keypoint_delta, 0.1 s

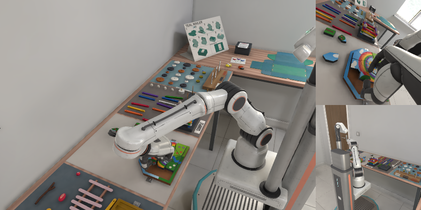R -22 753 669, 0 99 11, 68 -8 72, 15, tips 24 40 155, 25 89 157, 9 64 89, -15 61 80, -31 59 72. Camera 787, -1 57 82, 100 1 0

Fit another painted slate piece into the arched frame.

R500500500510499511490501489t504511496i502490495m500499501r500500500l501500500
